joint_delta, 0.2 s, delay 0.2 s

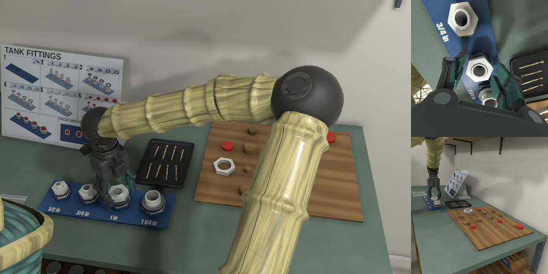R joints 125 18 62 113 -63 -65 26, 597 79 62, 1 0 -100, 82 -57 1, 63. Torso joints 507. Base. Camera -39 -262 869, 73 11 -67, 14 -99 -1

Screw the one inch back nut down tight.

R443523562498454442028500 B500500500
